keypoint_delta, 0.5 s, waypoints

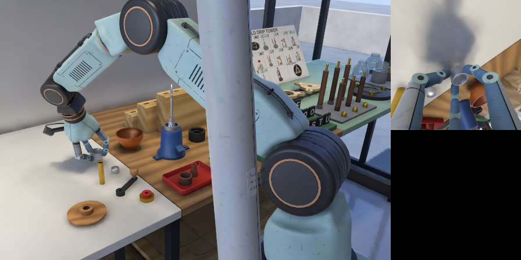R -288 514 938, 15 92 36, 36 -39 85, 33, tips 0 -20 146, 26 10 150, -23 11 150. Base. Camera 552, 1 42 91, 100 -3 0

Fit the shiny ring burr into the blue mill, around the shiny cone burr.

R578392524507496511497507486t500499501i487498497m512498497 B500500500
